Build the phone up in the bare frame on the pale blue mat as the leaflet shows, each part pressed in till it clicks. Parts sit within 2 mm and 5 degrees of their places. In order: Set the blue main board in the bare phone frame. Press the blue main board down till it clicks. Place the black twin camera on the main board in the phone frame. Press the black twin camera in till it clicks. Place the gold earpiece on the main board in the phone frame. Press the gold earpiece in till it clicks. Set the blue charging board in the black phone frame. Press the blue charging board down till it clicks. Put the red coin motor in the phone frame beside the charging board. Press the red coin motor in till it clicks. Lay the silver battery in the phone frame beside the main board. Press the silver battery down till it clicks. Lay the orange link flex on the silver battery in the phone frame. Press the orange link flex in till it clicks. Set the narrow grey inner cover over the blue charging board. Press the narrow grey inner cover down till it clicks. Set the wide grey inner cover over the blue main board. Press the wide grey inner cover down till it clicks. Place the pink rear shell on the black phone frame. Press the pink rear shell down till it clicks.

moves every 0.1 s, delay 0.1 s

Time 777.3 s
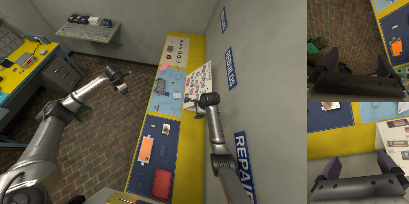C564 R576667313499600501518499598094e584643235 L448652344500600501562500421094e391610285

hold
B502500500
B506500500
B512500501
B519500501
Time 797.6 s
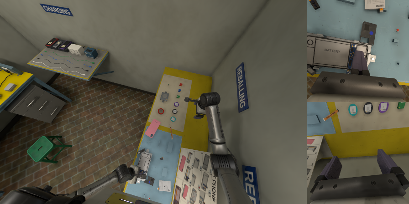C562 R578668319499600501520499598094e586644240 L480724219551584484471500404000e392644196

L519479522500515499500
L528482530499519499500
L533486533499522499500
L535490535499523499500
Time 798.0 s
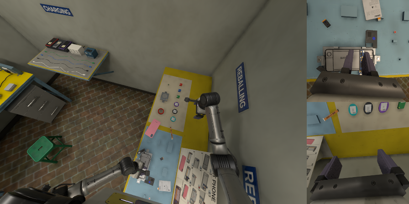C562 R578668319499600501520499598094e586644240 L488716227548584474453500411029e396649207

L535493535499523498500
L534497535498524499500
L533500534498524499500
L532503531499524499500
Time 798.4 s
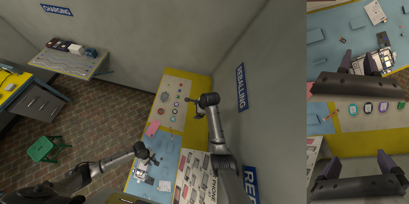C562 R578668319499600501520499598094e586644240 L502713242538582458426500432034e412657230

L527505525499522499500
L519508515499519499500
L511509507499515500500
L505506502500509500500
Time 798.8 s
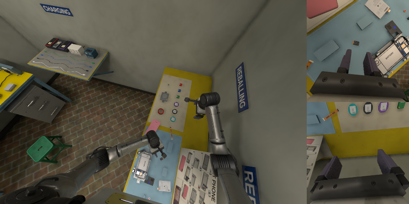C562 R578668319499600501520499598094e586644240 L514715252524581446409500459034e429658246

L502502500500503500500
hold
hold
L503504492500499500500
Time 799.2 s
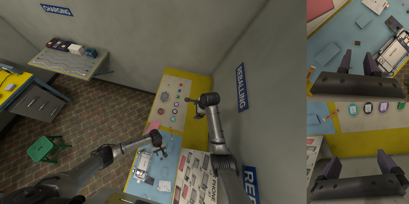C562 R578668319499600501520499598094e586644240 L515716253519581444406499467034e433658249

L506509484500498500500
L509514477500498500500
L509517477500498500500
L508519480500498500500
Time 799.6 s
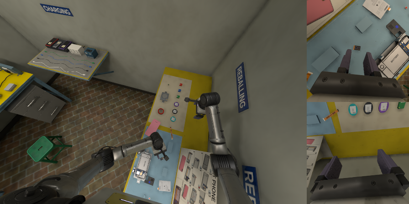C562 R578668319499600501520499598094e586644240 L518720247520581445406500465034e435659245

L507519484500498500500
L505517488e506502495
L503514493e505501498
L501512497e504500499
